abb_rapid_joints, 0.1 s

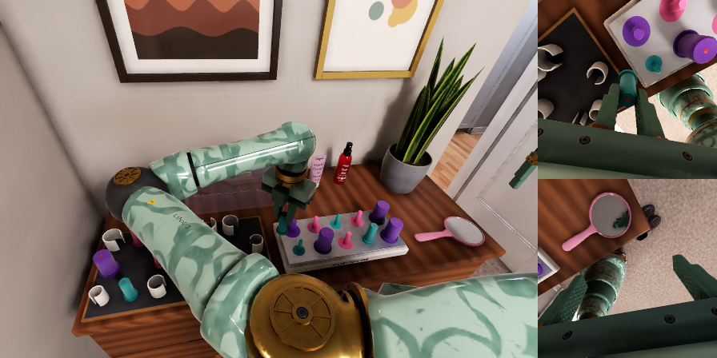R joints 100 55 -76 87 -141 140 160, 495 -355 250, 0 0 -100, 0 -100 0, 110. L joints 90 60 -80 123 132 -120 77, 385 255 157, -1 1 -100, -46 -89 0, 21. Torso joints 390. Base. Camera -56 275 638, 77 4 -64, 10 -99 6
T_ROB_R: MoveAbsJ [99.7,54.8,-75.5,87.5,-141.5,139.5,159.7], vmax, fine, tool0;
T_ROB_R: g_MoveTo 110.0;
T_ROB_L: MoveAbsJ [90.4,59.7,-80.0,123.2,132.4,-119.6,76.5], vmax, fine, tool0;
T_ROB_L: g_MoveTo 21.1;
Set_torso [390.3];
Set_base [0.0,0.0,0.0];

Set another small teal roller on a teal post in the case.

T_ROB_R: MoveAbsJ [99.6,54.9,-75.5,87.4,-141.4,139.5,159.7], vmax, fine, tool0;
T_ROB_L: MoveAbsJ [91.4,49.7,-81.3,116.4,131.0,-119.1,79.4], vmax, fine, tool0;
T_ROB_L: g_MoveTo 0.1;
Set_base [0.2,0.1,0.0];
